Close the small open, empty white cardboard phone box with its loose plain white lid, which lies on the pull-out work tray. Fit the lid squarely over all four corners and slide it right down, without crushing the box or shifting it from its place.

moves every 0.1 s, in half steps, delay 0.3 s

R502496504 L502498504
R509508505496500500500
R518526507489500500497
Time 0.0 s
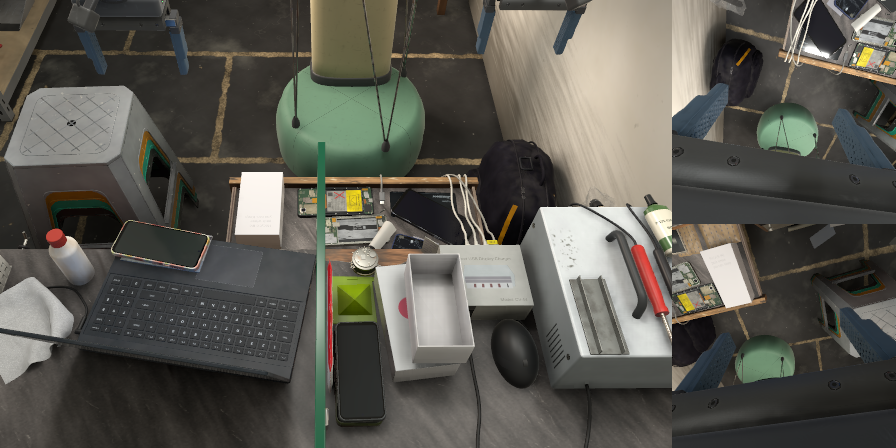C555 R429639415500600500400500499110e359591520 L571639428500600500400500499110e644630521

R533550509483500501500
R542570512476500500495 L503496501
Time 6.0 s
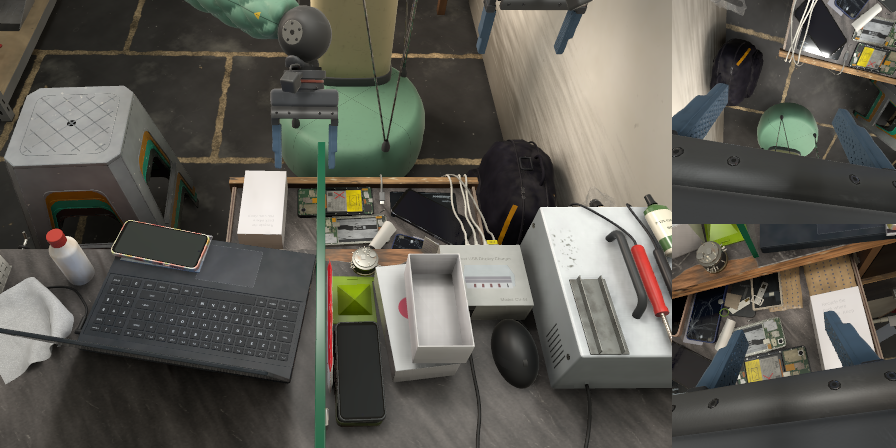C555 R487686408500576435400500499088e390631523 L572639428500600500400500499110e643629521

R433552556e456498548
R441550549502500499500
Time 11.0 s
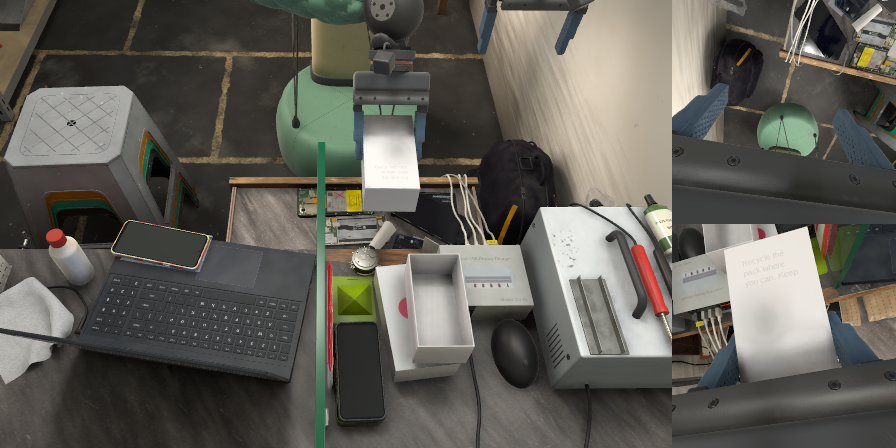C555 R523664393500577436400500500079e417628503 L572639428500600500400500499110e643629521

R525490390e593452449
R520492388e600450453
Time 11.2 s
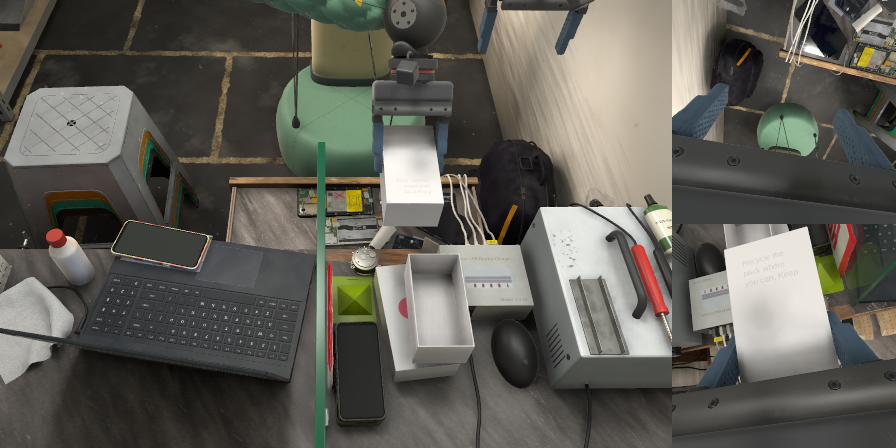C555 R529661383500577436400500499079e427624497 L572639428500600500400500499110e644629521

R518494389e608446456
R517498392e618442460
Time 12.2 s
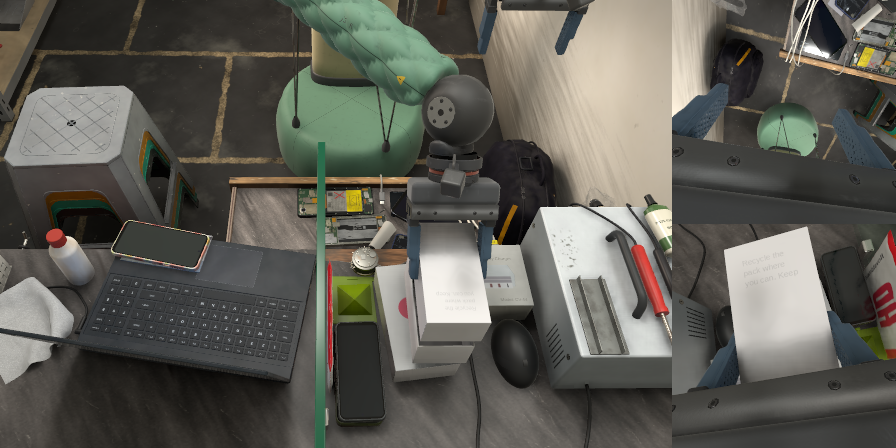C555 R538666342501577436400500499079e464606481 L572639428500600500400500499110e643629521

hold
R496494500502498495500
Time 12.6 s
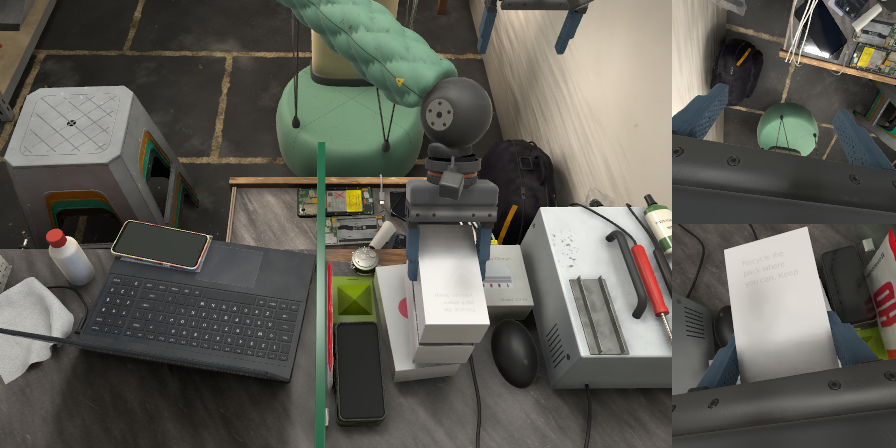C555 R538666342501577436400500499079e464606481 L572639428500600500400500499110e643629521

R491494500505500487500
R491496500507500486500
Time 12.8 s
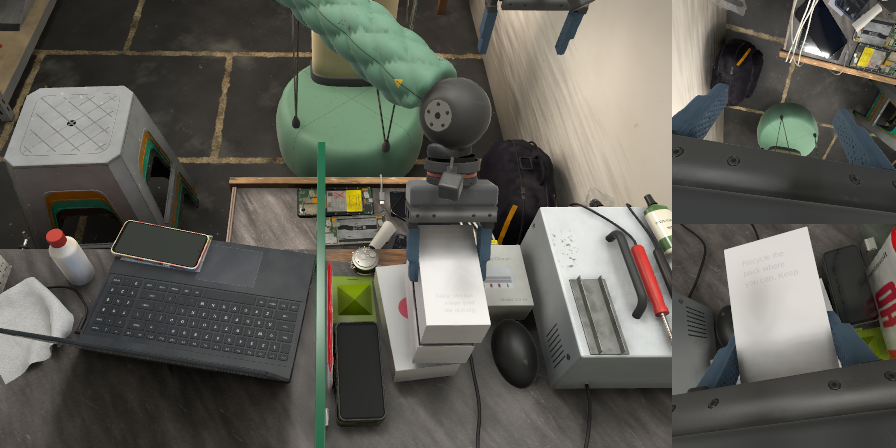C555 R538666342503577437400502498079e464606481 L572639428500600500400500499110e643629521

R493498499507500486500
R494502501506500489500
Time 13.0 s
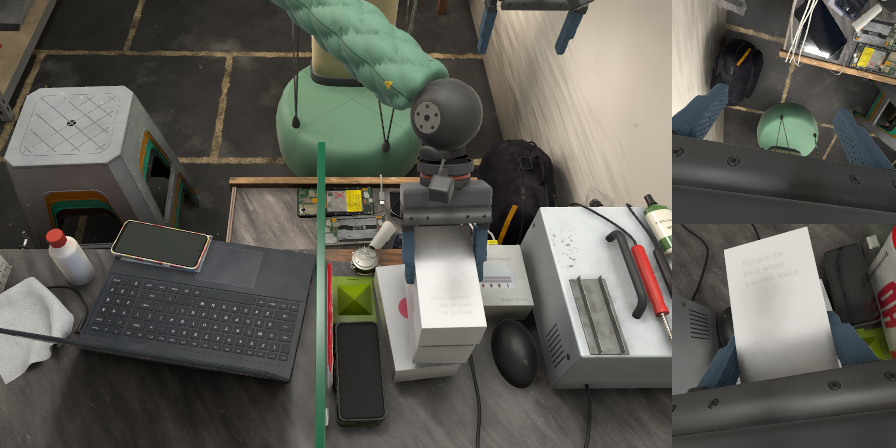C555 R537666341506578437400506499079e463606481 L572639428500600500400500499110e643629521

R496502502503500492500
R495504504
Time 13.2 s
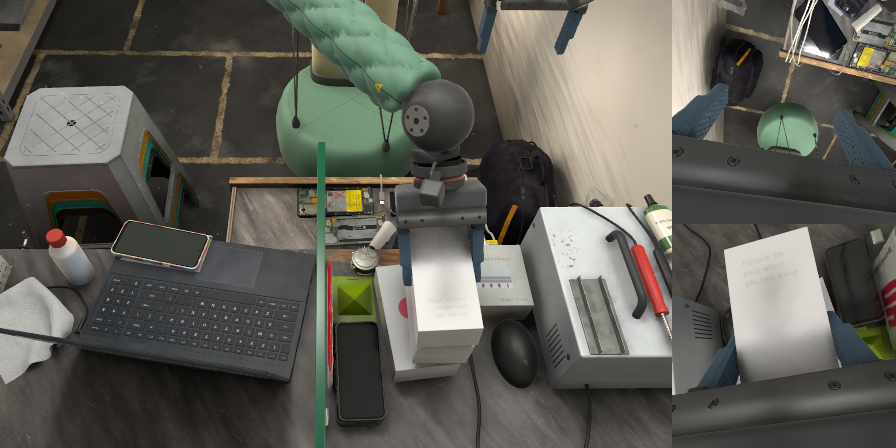C555 R536666341510579440401511499079e462606481 L572639428500600500400500499110e643629521

R498502505
R497500508
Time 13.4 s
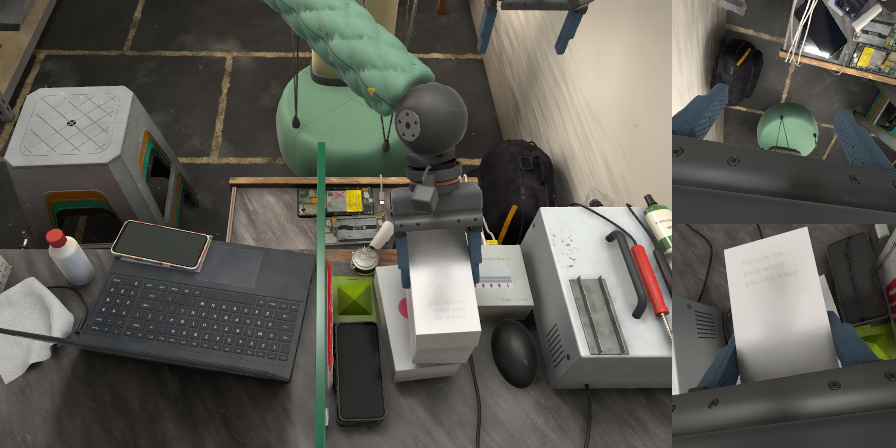C555 R536666340513580441401515499079e462606481 L572639428500600500400500499110e643629521

R500498511497500499500
R499500512494500501500
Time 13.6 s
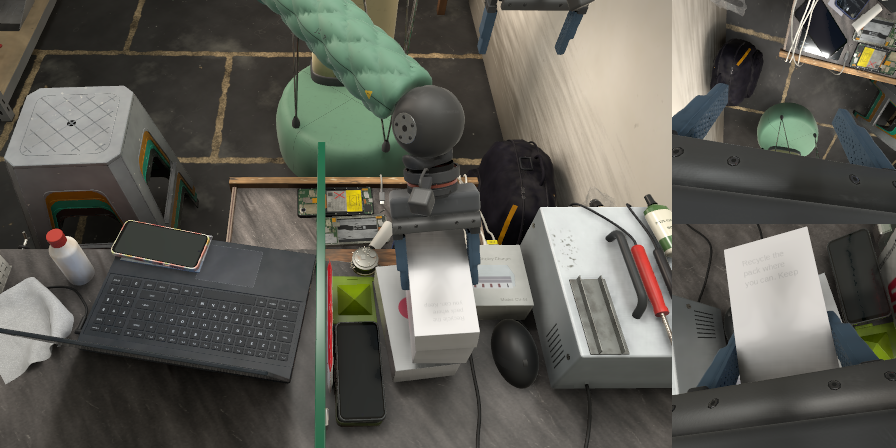C555 R536667340513580441401516499079e462607481 L572639428500600500400500499110e643629521

R501500508492500501500
R501500508493500503500
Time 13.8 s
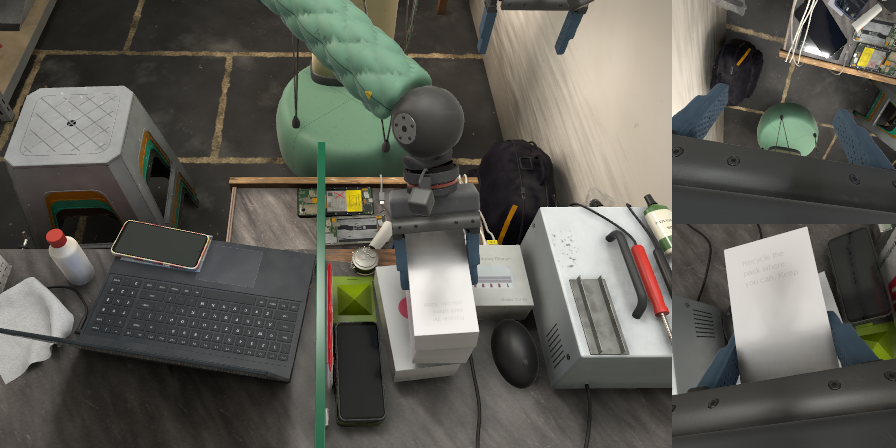C555 R536668341513580441401516499079e462607481 L572639428500600500400500499110e643629521

R503502507493502503500
R503502507494500507500
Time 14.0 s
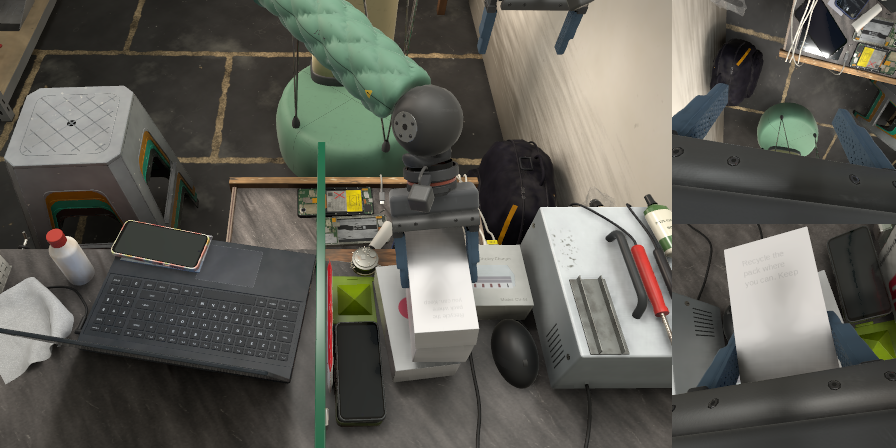C555 R536668342513578439401516499079e460609482 L572639428500600500400500499110e643629521

R504500505497500508500
R503498503500500509500
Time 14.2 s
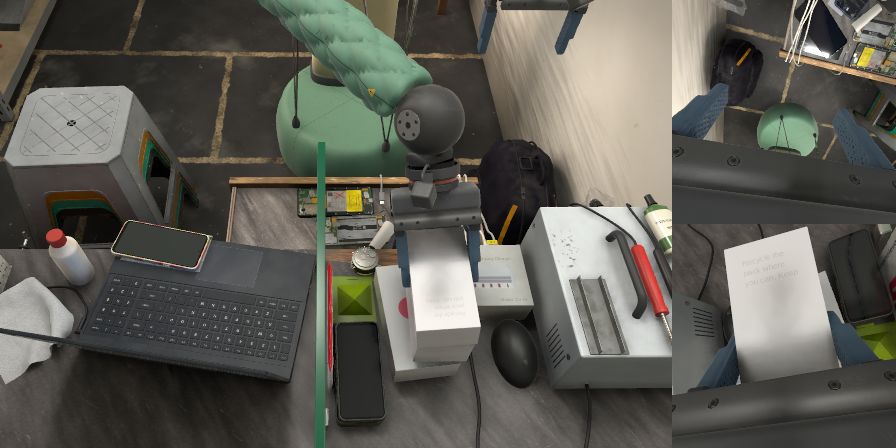C555 R537669342512577437401514498079e460610483 L572639428500600500400500499110e643629521

R503500501500500511500
R503500501500500511500
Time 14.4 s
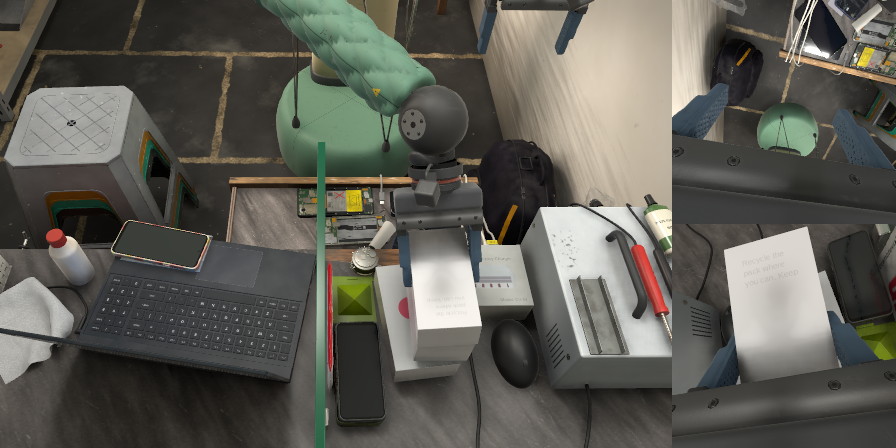C555 R537669343510576436401512498079e460610483 L572639428500600500400500499110e643629521

R503500503500500509500
R501502502499500507500
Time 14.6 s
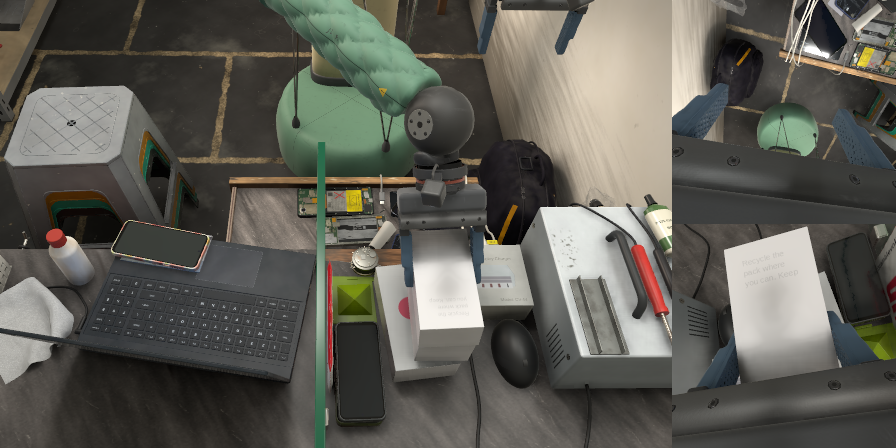C555 R538670342507576436400509499079e462610483 L572639428500600500400500499110e643629521

R496506502500500504500
R496506502499500503500
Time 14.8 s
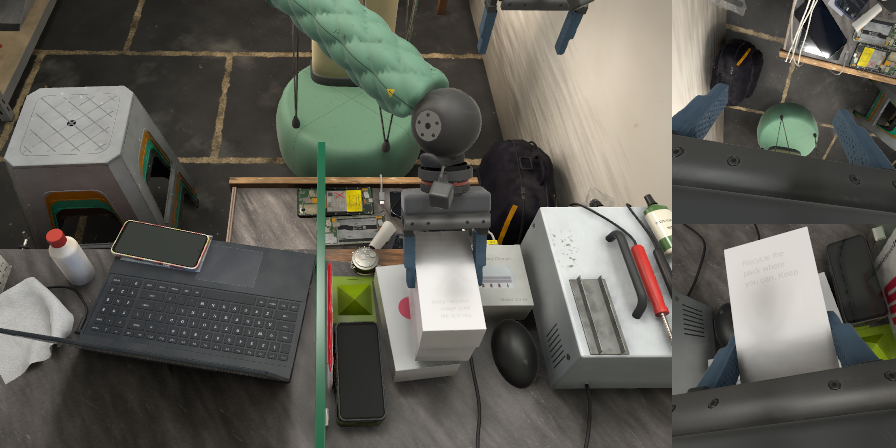C555 R538670342504577436400505498079e464608482 L572639428500600500400500499110e643629521

R495508502499500503500
R495508502
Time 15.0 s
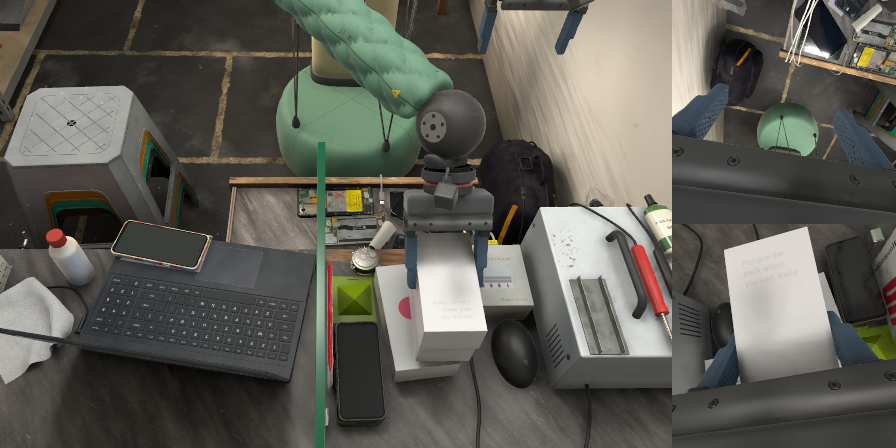C555 R539671342503577436400502498079e466608482 L572639428500600500400500499110e643629521

R495506502
R496506502
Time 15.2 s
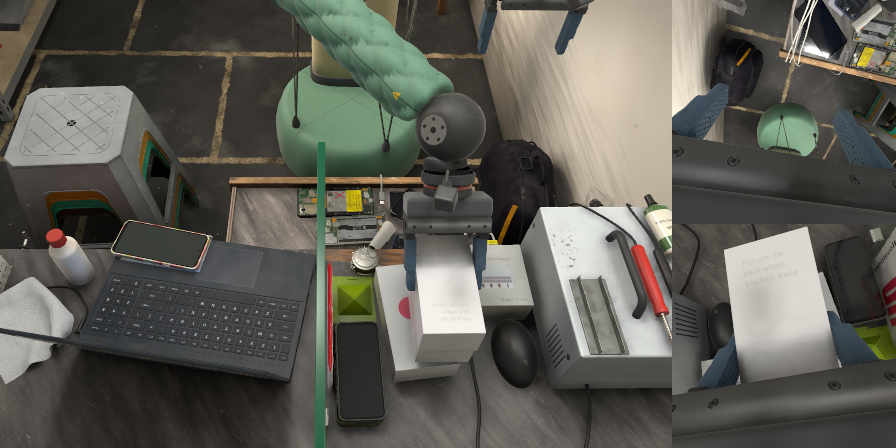C555 R538672342502576436400501498079e467608482 L572639428500600500400500499110e643629521

R497506503
R497506503
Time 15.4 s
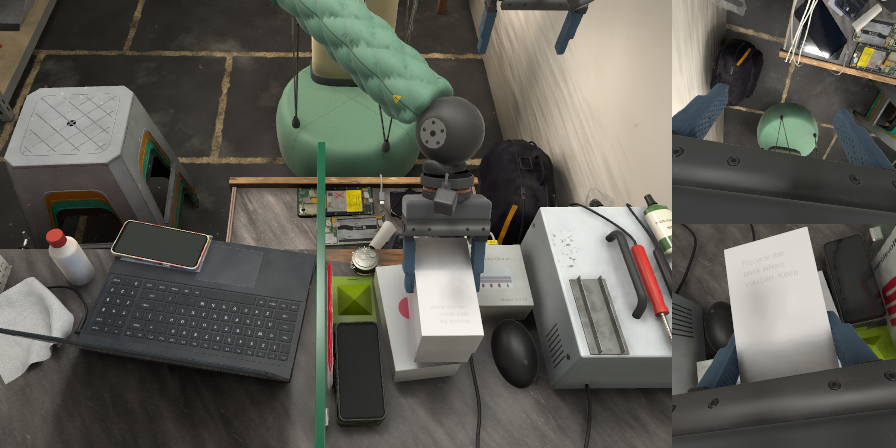C555 R538674342501576435400500498079e467608482 L572639428500600500400500499110e643629521

R495506504
R497506503
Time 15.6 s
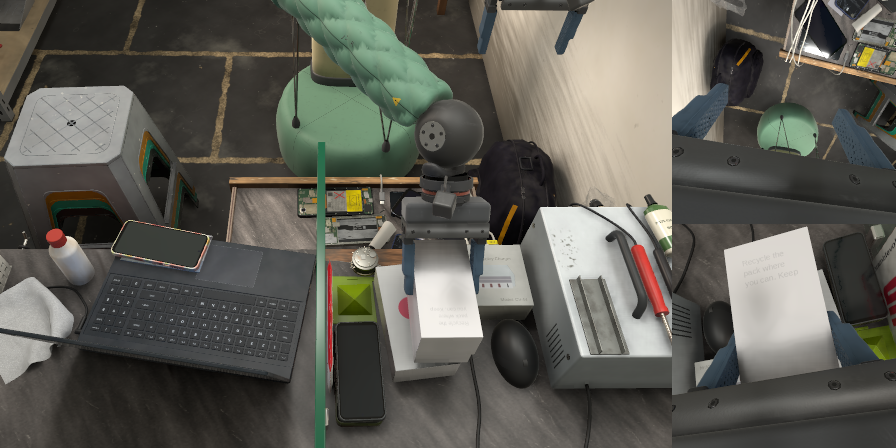C555 R538675341501576435400500498079e468608482 L572639428500600500400500499110e643629521

R497506503
R498506505
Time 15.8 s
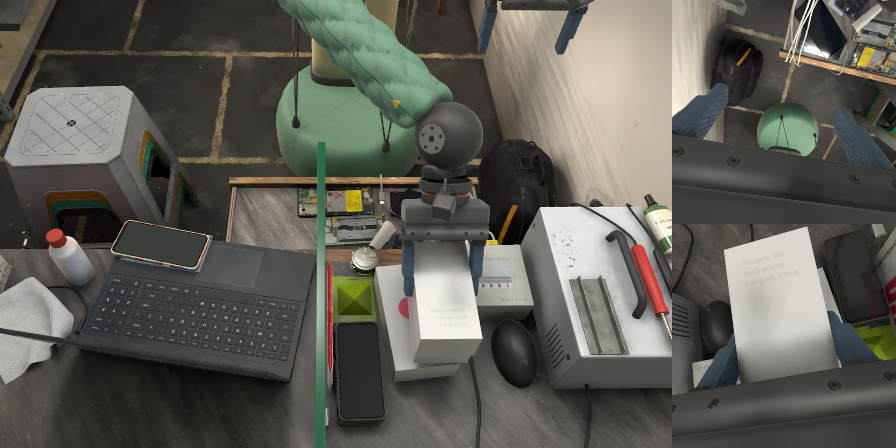C555 R538676342501576436400500498079e469608482 L572639428500600500400500499110e643629521

R498508505
R498508505
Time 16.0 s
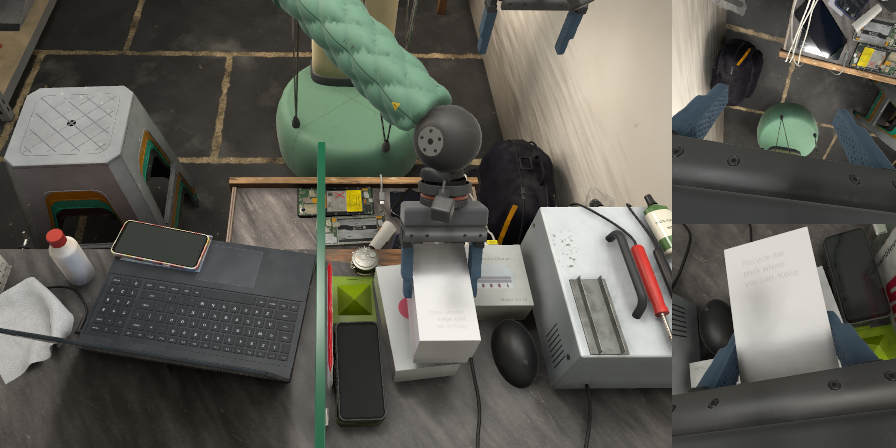C555 R538677341501576436400500498079e469608483 L572639428500600500400500499110e643629521

R498506505
R498504505
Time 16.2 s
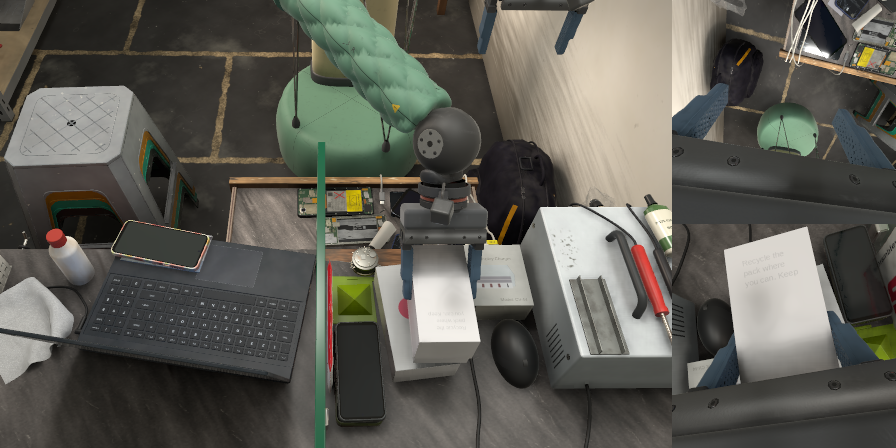C555 R538678342501576435400500498079e470609483 L572639428500600500400500499110e643629521

R498506505
R497504503
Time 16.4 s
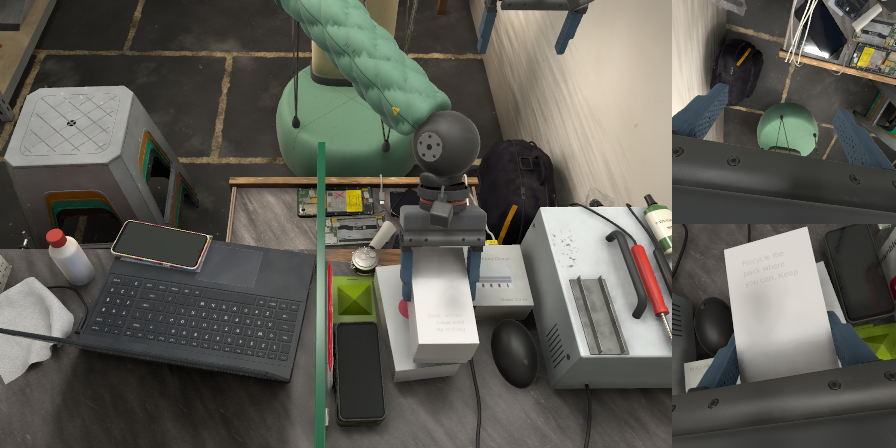C555 R538680342501576435400500498079e470609483 L572639428500600500400500499110e643629521

R497504503
R498502505
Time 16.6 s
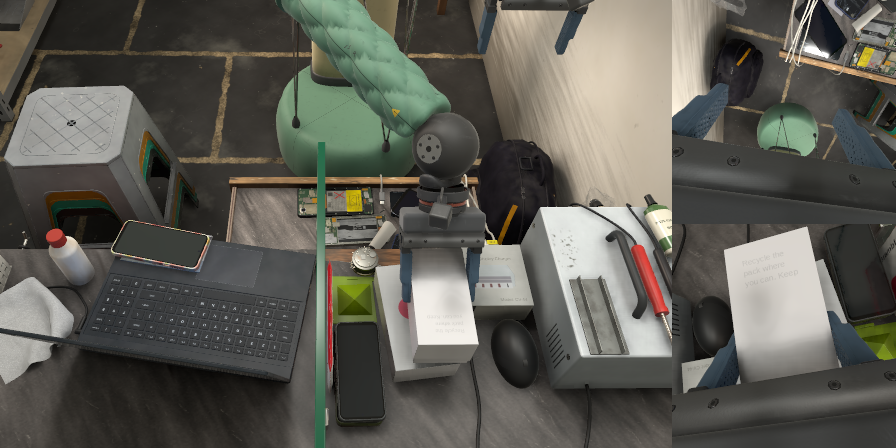C555 R538681342501576435400500498079e471609483 L572639428500600500400500499110e643629521

hold
R496500506
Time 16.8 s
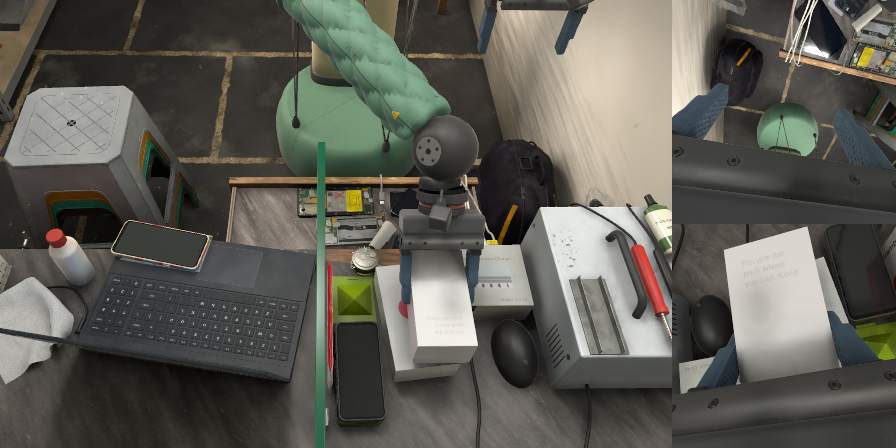C555 R538682342501576435400500498079e472609483 L572639428500600500400500499110e643629521

R495500504
R496494506
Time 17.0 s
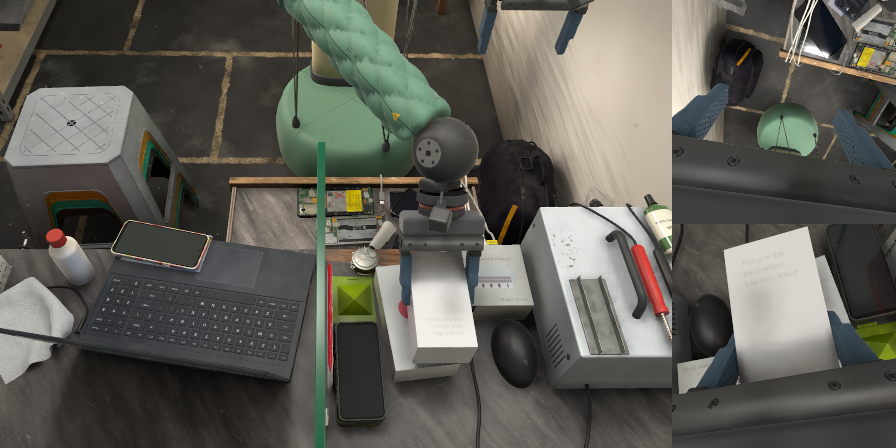C555 R538682342501576435400500498080e472609483 L572639428500600500400500499110e643629521

hold
R497494503
hold
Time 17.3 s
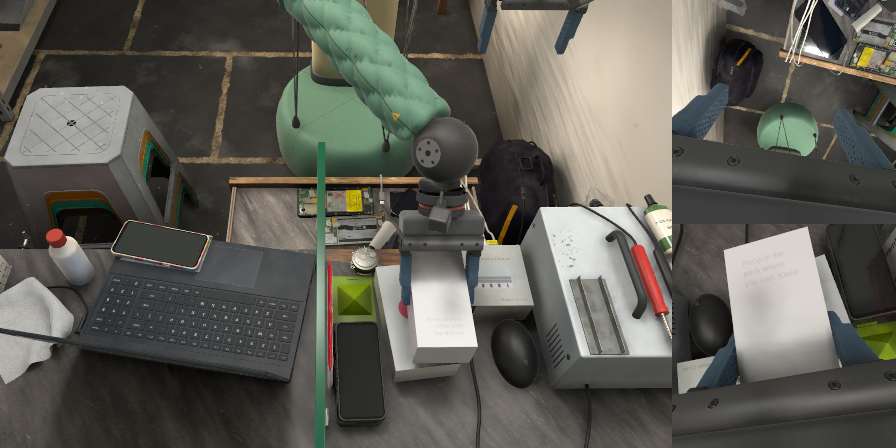C555 R538682342501576435400500498080e472609483 L572638428500600500400500499110e643629521

hold
hold
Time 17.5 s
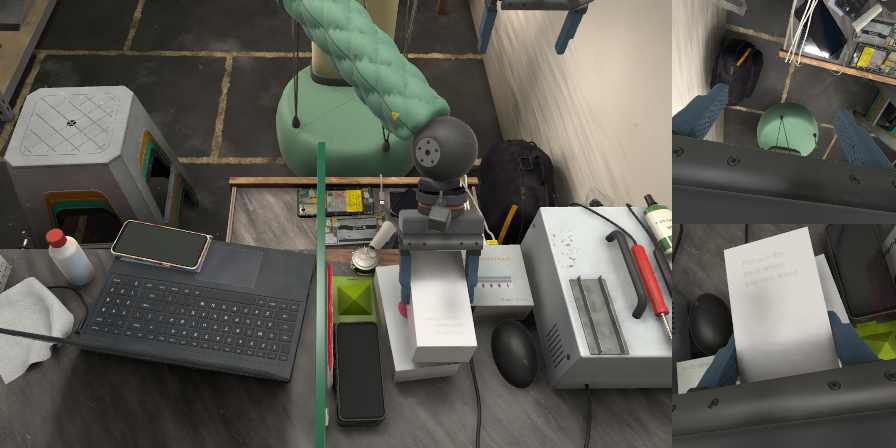C555 R538682342501576436400500498080e472610484 L572639428500600500400500499110e643629521

R497494503500500500518
hold
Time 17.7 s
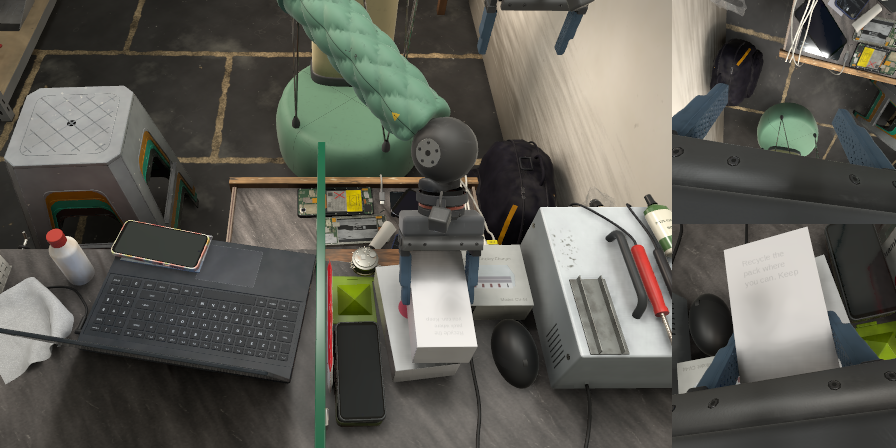C555 R538682342501576436400500498080e472609484 L572639428500600500400500499110e643629521

hold
hold
hold
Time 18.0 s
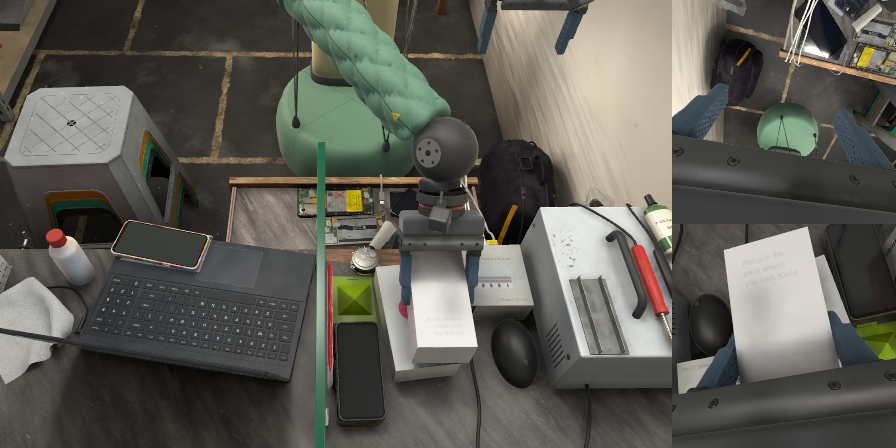C555 R538682342501576436400500498081e472609483 L572639428500600500400500499110e643629521

R497486508
R498472514
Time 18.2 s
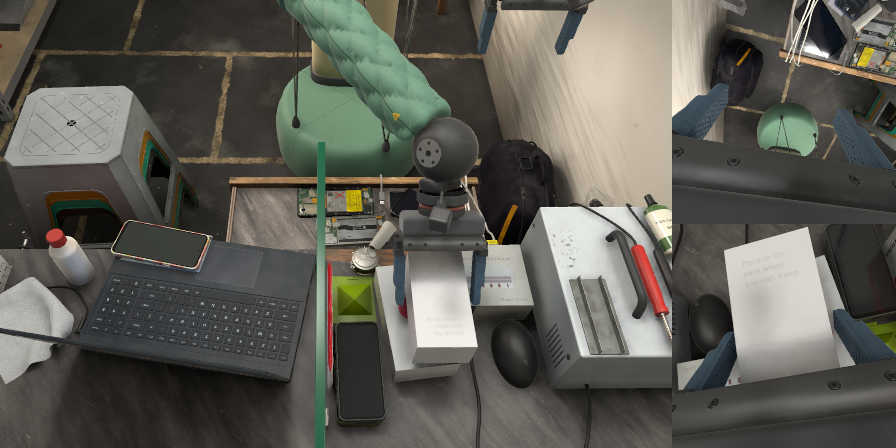C555 R538682342501576436400500498098e472609483 L572639428500600500400500499110e643629521

R497454523
R498442534
R496432545
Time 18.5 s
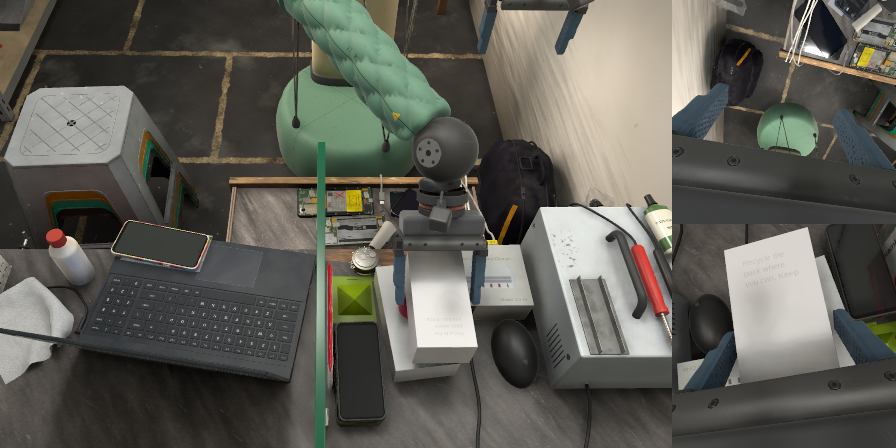C555 R538682342501576436400500498098e472609483 L572639428500600500400500499110e643629521

R498428554
R498428560e455506503
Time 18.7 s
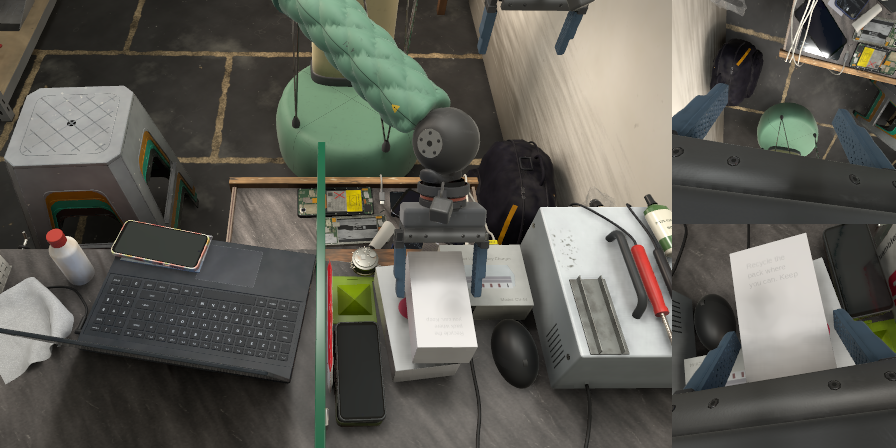C555 R538678344501576436400500499098e467611484 L572639428500600500400500499110e643629521

R498432564
R498442560
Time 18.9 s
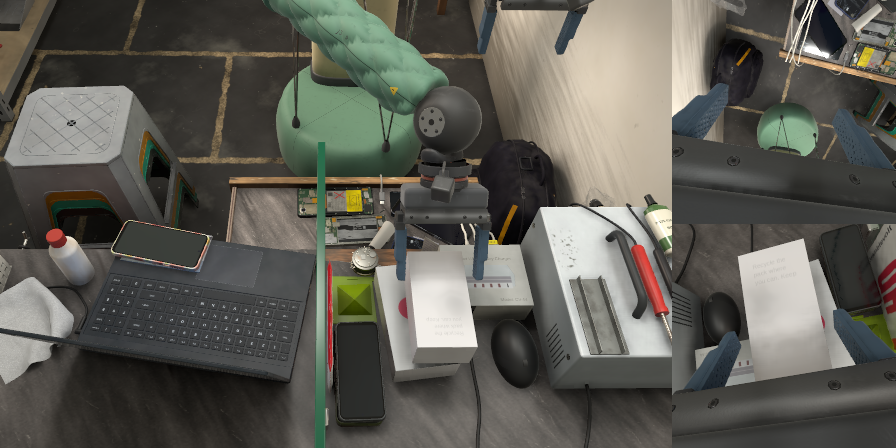C555 R538672348501576435400500499098e460613485 L572639428500600500400500499110e643629521

R499454551
R499470531
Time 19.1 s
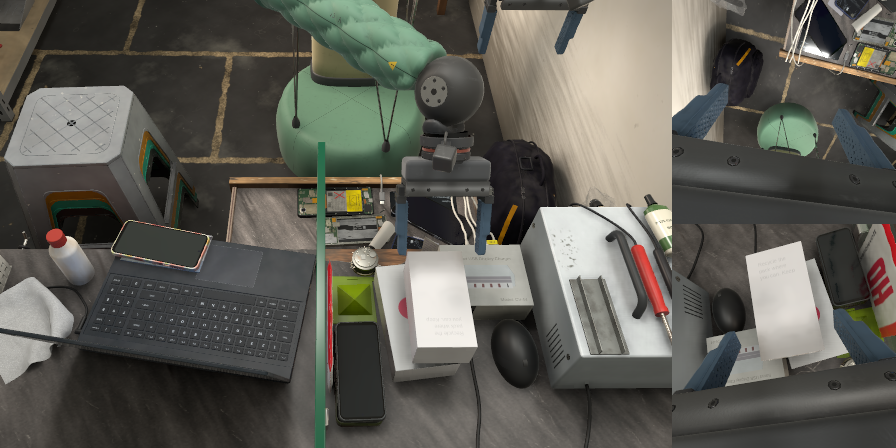C555 R538664354501576435400500498098e453615486 L572639428500600500400500499110e643629521

R498484514
hold
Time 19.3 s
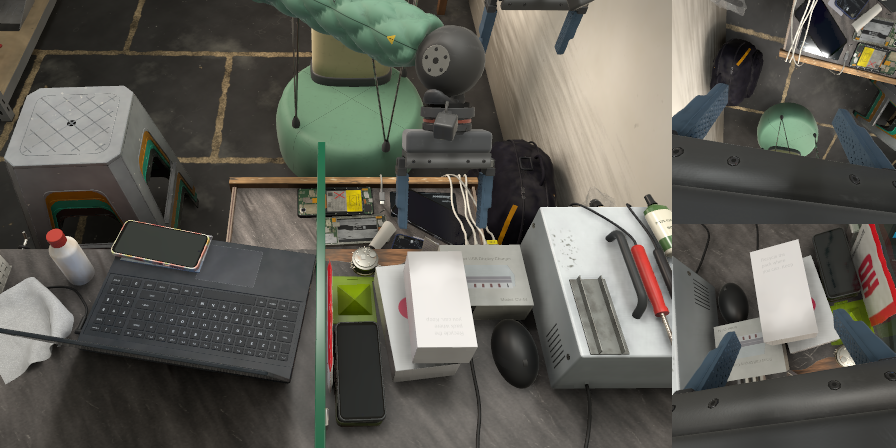C555 R537658360501576435400500498098e447616487 L572639428500600500400500499110e643630521

R499498503
hold
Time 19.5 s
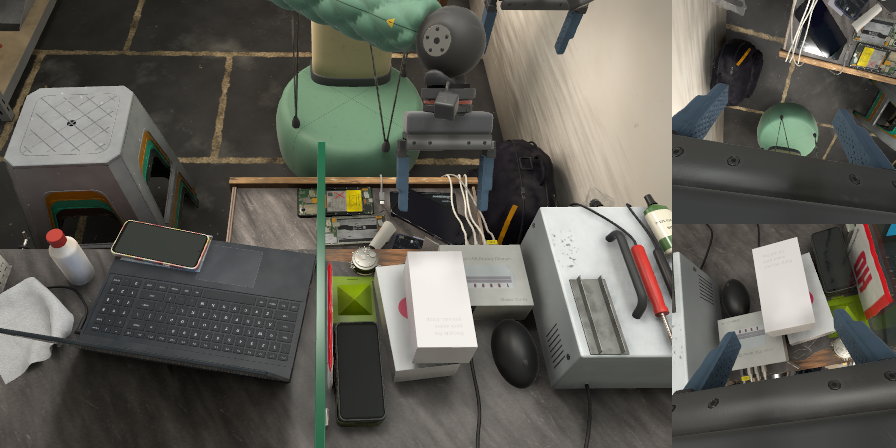C555 R537655364501576435400500498098e445616487 L572639428500600500400500499110e643629521

hold
R497496503
